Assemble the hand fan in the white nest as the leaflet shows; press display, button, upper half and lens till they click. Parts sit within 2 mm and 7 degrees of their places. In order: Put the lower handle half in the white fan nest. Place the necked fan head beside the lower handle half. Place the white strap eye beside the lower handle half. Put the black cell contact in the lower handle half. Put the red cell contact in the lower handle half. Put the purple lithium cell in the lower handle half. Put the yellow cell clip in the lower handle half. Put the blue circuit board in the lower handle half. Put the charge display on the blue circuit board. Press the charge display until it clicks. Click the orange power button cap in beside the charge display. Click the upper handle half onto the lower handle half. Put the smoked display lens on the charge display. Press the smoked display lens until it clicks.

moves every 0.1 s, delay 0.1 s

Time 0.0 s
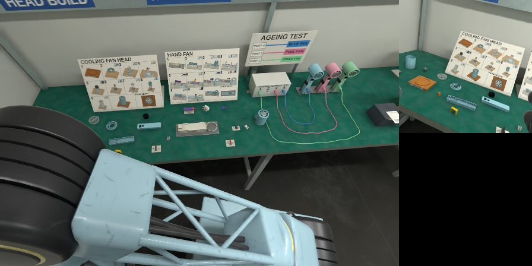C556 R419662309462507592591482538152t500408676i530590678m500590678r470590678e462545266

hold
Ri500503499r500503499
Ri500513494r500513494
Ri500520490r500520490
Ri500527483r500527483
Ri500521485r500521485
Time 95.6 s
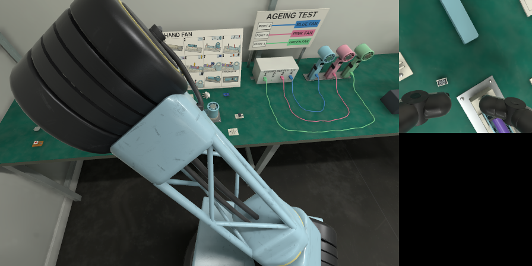C556 R461673396481594528549484586030t500472658i530624657m500525660r470625657e479533288

R460500483495517508500e483509481
R460500483494517507500e481511480
R460500484494517507500e482512481
R460500484494517507500e484511482
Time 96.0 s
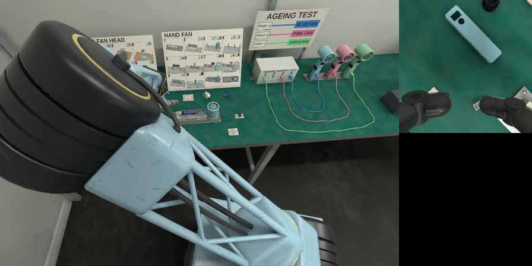C556 R445673390478594527570496571030t500472658i530624657m500525660r470625657e472537281

R460500484495517507500e484512482
R460499484494517507500e484513481
R460500484494517505500
R460500484493517503500
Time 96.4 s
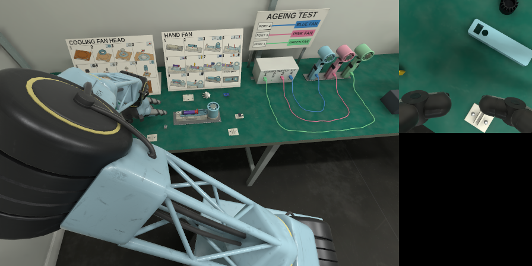C556 R429673383475594525585508552030t500472658i530624657m500525660r470625657e465542273

R459500484493518500500
R460500485493518498500
R460502485494518497500e472536479
R462507486495518495500e474537483
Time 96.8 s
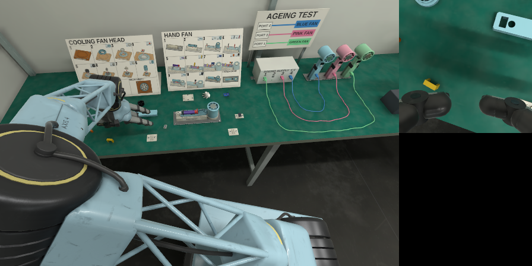C556 R412673377480596522595513528030t500472658i530624657m500525660r470625657e456552264

R465513486497518494500e479532492
R472519490498516493500e485526500
R481522493499514494500e487525503
R489522496500512494500e487526502
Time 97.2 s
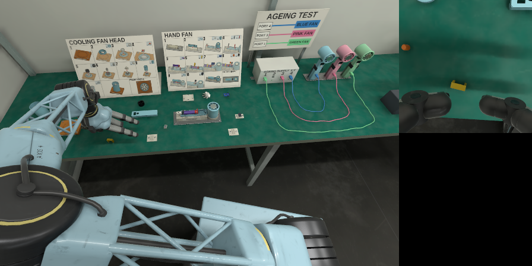C556 R399678371493598520600506503030t500472658i530624657m500525660r470625657e447565260

R494520497501509495500
R498515499501506497500
R499512500500503499500
R500506500
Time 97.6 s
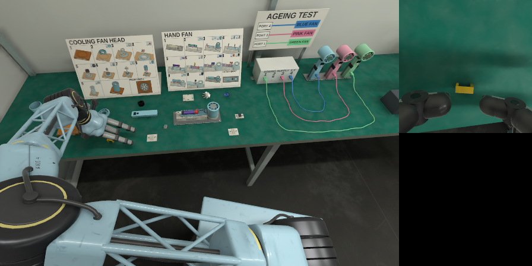C556 R396686370503598521599499490030t500472658i530624657m500525660r470625657e442575260

R500503500
R501500500500500500500
R501500500
hold
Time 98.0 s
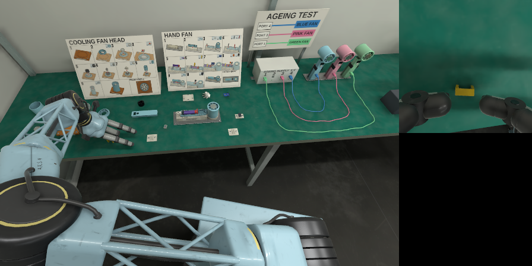C556 R396688370503598520599499488030t500472658i530624657m500525660r470625657e442576261

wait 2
R500503500
R500506500
R501510500
R501512500
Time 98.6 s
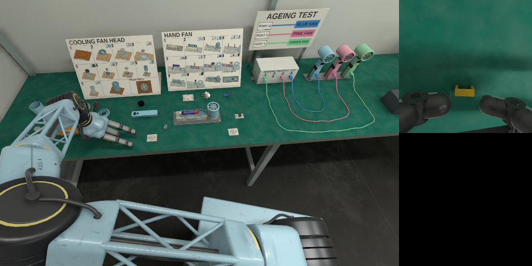C556 R396689370503598520599499488030t500472658i530624657m500525660r470625657e441577261

R501512500
R500509501
R500506500
R500504500
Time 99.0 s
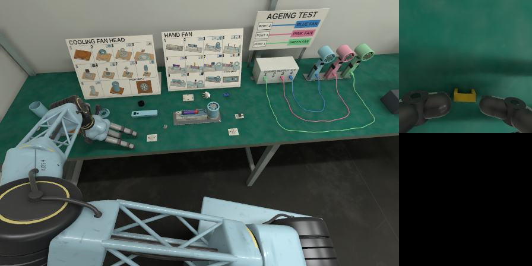C556 R396694370503598520599499488030t500472658i530624657m500525660r470625657e441579262

hold
hold
R501500500t500502500m500498500
Rt500505500m500495500
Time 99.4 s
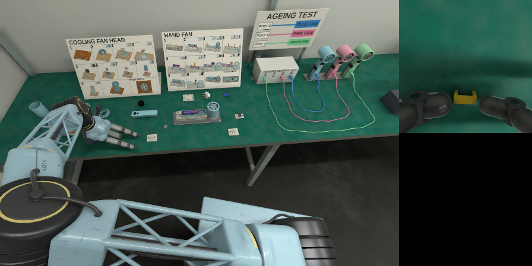C556 R396695370503598520599499488030t500472658i530624657m500525660r470625657e440579262

Rt500505500
Rt500504500m500495500
Rt500503500m500495500
Rt500503500m500495500
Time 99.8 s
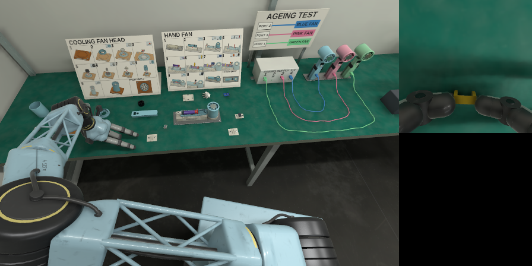C556 R396695370503598520599499488020t500477658i530624657m500520660r470625657e440579262

Rt500499499m500499499
Rt500500499i500496504m500497498r500495504
Ri500493506r500493506
Rt500502499m500497499r500493506
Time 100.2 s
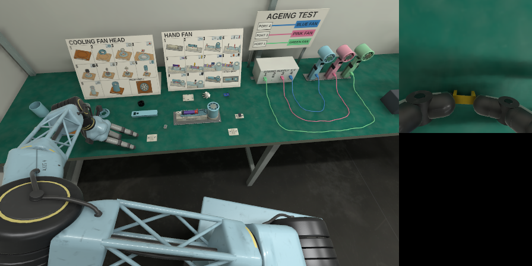C556 R396695370503598520599499488019t500476658i530622659m500519660r470622659e440579262

Rr500492506
Ri500496503
Ri500496503r500495503
Rr500497502
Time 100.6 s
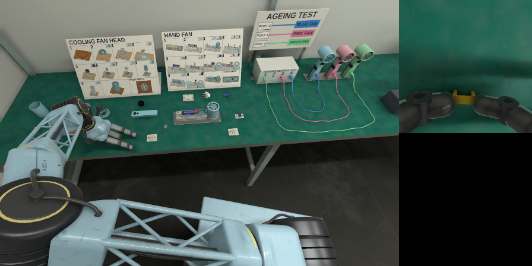C556 R396695370503598520599499488019t500476658i530616664m500519660r470614666e440579262

R500498500i500497502r500498502
R500496500
R500492500
R501487500500499501500i500498501
R502482500500496502500r500501499e506486497
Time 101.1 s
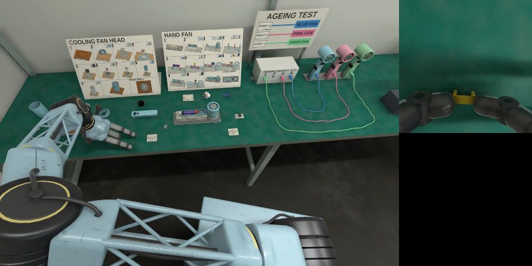C556 R396693370503598520599499489019t500476658i530612667m500519660r470611668e441578262

R503478500500493504500
R505474501500489506500
R509468504500486508500r500499501
R517467506501483508500
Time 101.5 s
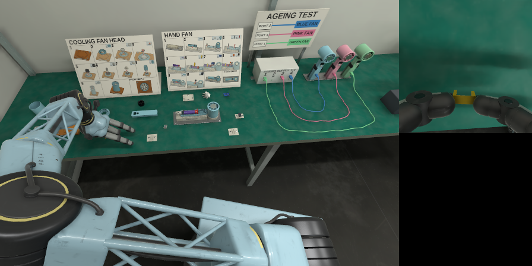C556 R397685371497598520600504498019t500476658i530611668m500519660r470612667e445569262

R525469509503482508500
R532477511504481506500r500501499e534453516
R539485515505481505500e535459521
R542493516507481503500e534464524
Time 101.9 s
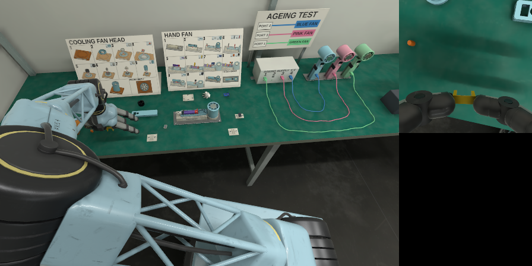C556 R405673374481596521596514523019t500476658i530611668m500519660r470611668e458550267

R544497517508481501500r500499500e534469525
R545498517508481498500
R545500517507481495500
R544500517506482493500
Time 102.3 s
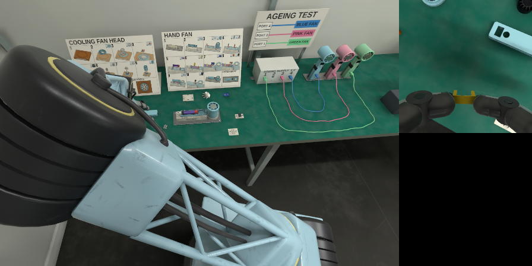C556 R422672381474593525586511549019t500476658i530611668m500519660r470611668e471536277

R543500517506482492500
R543500517506482492500
R544500517506482492500e519490518
R544499517506482492500e519490517
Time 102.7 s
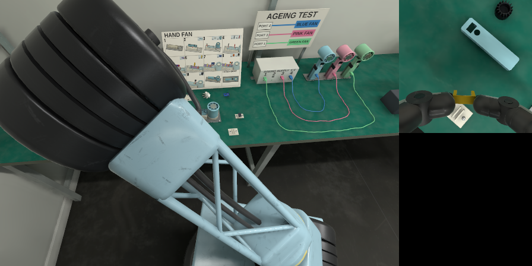C556 R440672387476593527571498570019t500476658i530611668m500519660r470610667e481531285

R544499517505482492500e520491518
R544500518504481492500e520493519
R544500518501481491500e518497520
R543500517499482491500e517499522
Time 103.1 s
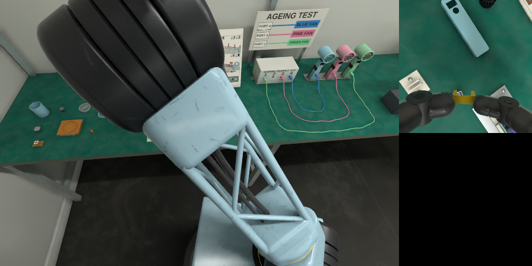C556 R457672394479594528550486586019t500476658i530611668m500519660r470610667e489527293

R543499518496482493500e517500525
R543500517495481495500e518502529
R542502518494480496500e519504532
R539505516493481498500e519507534
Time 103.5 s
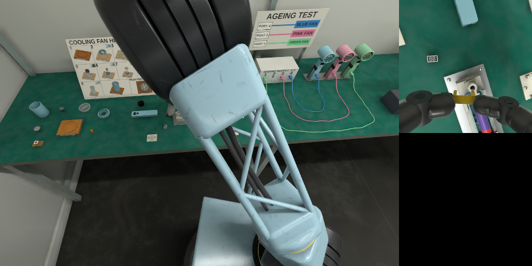C556 R474672401483597519524485596019t500476658i530611668m500519660r470610667e497527303

R534509515492483500500
R526513512492486501500
R517515508494489502500
R508515504496492502500
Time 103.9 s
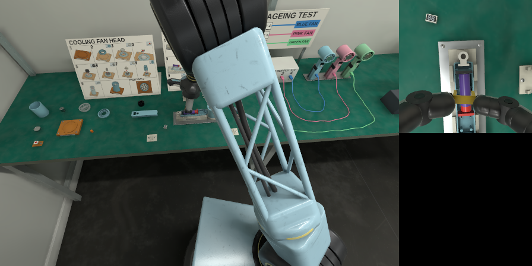C556 R488675407481598505499495600019t500476658i530611668m500519660r470611667e504530316

R504513501498496501500
R501510500
R500506500500500500500
R501504500
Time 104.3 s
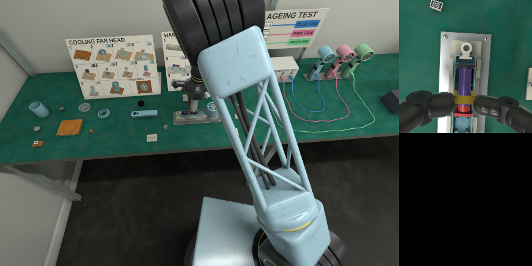C556 R490681408479598500492498600019t500476658i530611668m500519660r470611667e506534323

hold
hold
hold
R499501500
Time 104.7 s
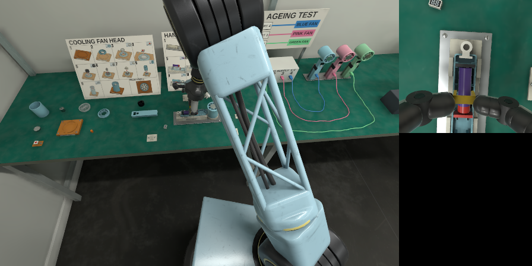C556 R490682408479598500492499600019t500476658i530611668m500519660r470611667e505534324

R499503500500500499500
R499504500
R499505500
R500506500
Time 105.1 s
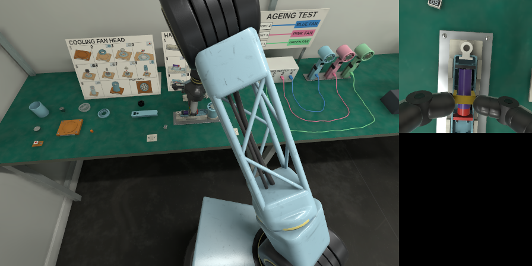C556 R490683408480598500492499600019t500476658i530611668m500519660r470611667e505535324

R500507500
R500506500
R500506500
R501505500
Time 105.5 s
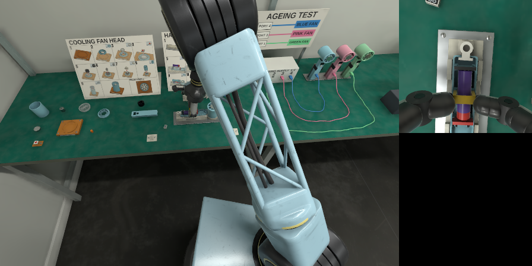C556 R490685408480598500492499600019t500476658i530611668m500519660r470611667e504536325

R500505499
R500503499
R500502500
hold
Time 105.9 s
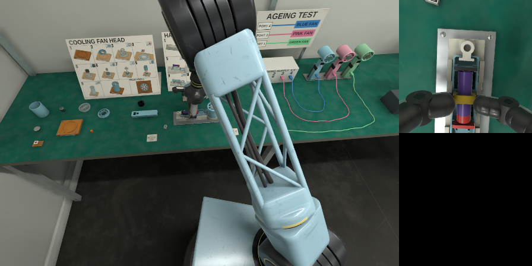C556 R490687408480598500492499600019t500476658i530611668m500519660r470611667e504537326

hold
hold
Rt500501500m500498500
Rt500499500m500499500
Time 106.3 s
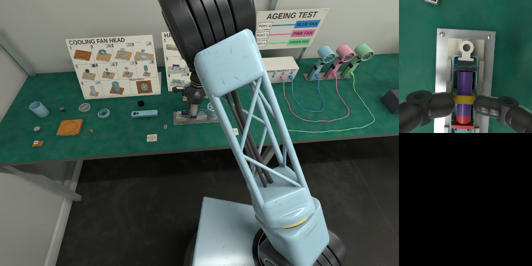C556 R490687408480598500492499600019t500476658i530611668m500519660r470611667e504537326

Rm500501500
Rt500499500
Rt500498500i500501499m500503500r500501499
Rt500497500i500506496m500505500r500506496
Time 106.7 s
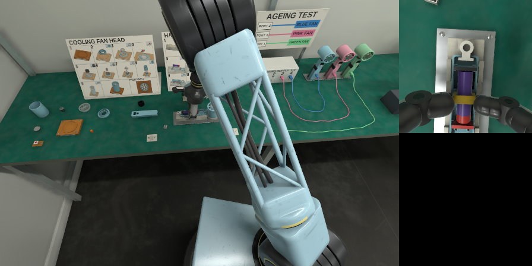C556 R490687408480598500492499600021t500475658i530611668m500519660r470611667e504537326

Rt500498500i500509493r500509494
Ri500510493r500509494
Ri500508494r500507494
Rr500505496
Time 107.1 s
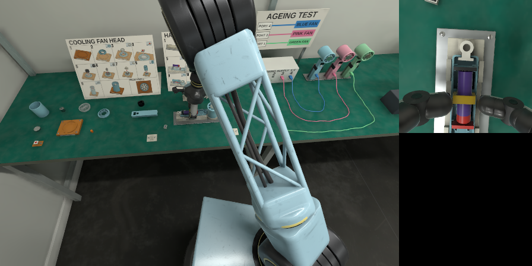C556 R490687408480598500492499600027t500473658i530623659m500524660r470621660e504537326

Ri500502498
hold
hold
R500494500500501500500t500497500i500503497m500504500
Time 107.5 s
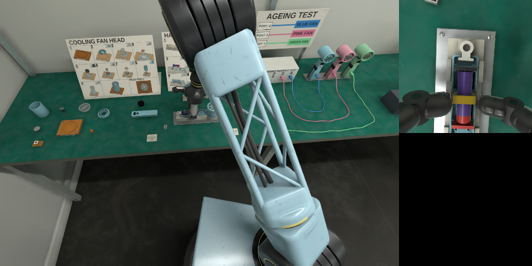C556 R490687408480598500492499600028t500473658i530622659m500524660r470625657e504537326

R501489500501502499500t500496500m500505500e497495491
R501484500503505499500m500504500e496491485
R501484500505508498500
R505481503507512498500
